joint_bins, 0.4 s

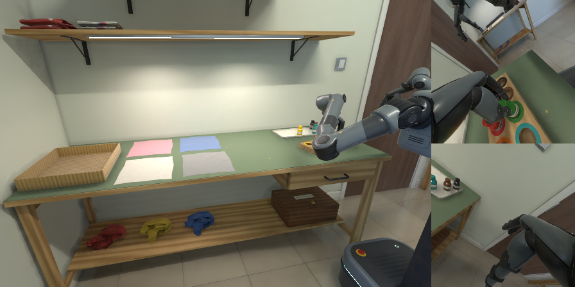R joints 29 61 -8 133 55 -100 48, 520 -249 205, 0 0 -100, 100 0 0, 96, tips 17 -13 122, 29 106 123, 6 107 125, -18 107 121. L joints 10 58 -1 135 91 -86 -27, 423 191 89, -1 0 -100, -21 98 0, 13, tips 17 -31 124, 25 -60 125, 6 -62 124, -14 -43 57. Torso joints 530. Base. Camera -601 1061 489, 92 -16 -36, -17 -98 -2

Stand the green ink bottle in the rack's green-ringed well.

128 128 128 128 128 128 128 255 128 128 128 128 128 128 128 128 128 128 128 128 125 127 124 127 123 131 125 1 128 128 128 128 128 128 128 128 128 128 128 128 128 128 128 128
